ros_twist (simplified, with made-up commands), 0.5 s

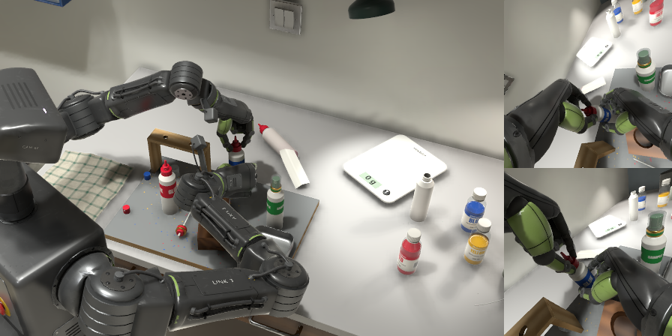R 560 20 90, 56 64 -53, 75 -66 0, 19, tips 14 24 124, 16 70 125, 6 45 63, -10 43 56, -22 42 51. L 564 26 152, -1 0 -100, -92 40 0, 8, tips 17 -31 124, 15 -64 125, 6 -44 65, -10 -41 58, -21 -40 53. Base. Camera -291 -846 1187, 53 51 -67, 69 -72 0

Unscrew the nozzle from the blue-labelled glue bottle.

right_twist: {linear: {x: 0.000, y: 0.000, z: 0.000}, angular: {x: 0.00, y: 0.00, z: 0.00}}
right_gripper: {position: 0.004}
right_thumb: {thumb_x: 0.000, thumb_y: 0.000, thumb_z: 0.000}
right_index: {index_x: 0.000, index_y: 0.000, index_z: 0.000}
right_middle: {middle_x: 0.000, middle_y: 0.000, middle_z: 0.000}
right_ring: {ring_x: 0.000, ring_y: 0.000, ring_z: 0.000}
right_little: {little_x: 0.000, little_y: 0.000, little_z: 0.000}
left_twist: {linear: {x: 0.000, y: 0.000, z: 0.001}, angular: {x: 0.01, y: 0.02, z: 1.85}}
left_gripper: {position: 0.000}
left_thumb: {thumb_x: -0.005, thumb_y: 0.003, thumb_z: 0.002}
left_index: {index_x: 0.000, index_y: 0.000, index_z: 0.000}
left_middle: {middle_x: 0.000, middle_y: -0.002, middle_z: -0.004}
left_ring: {ring_x: -0.002, ring_y: -0.002, ring_z: -0.003}
left_little: {little_x: 0.000, little_y: 0.000, little_z: 0.000}
cmd_vel: {linear: {x: 0.000, y: 0.000}, angular: {z: 0.000}}
